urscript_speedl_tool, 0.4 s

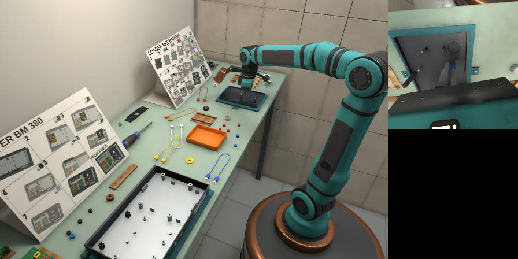R 252 735 1253, 0 100 0, -29 0 -96, 12. Base. Camera 1613, 0 59 81, 100 0 0

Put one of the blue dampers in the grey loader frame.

speedl(in_tool([0.002, 0.000, 0.001, 0.00, 0.00, 0.00]), a=5)
rq_move(255)
set_base([0.000, 0.000, 0.000])
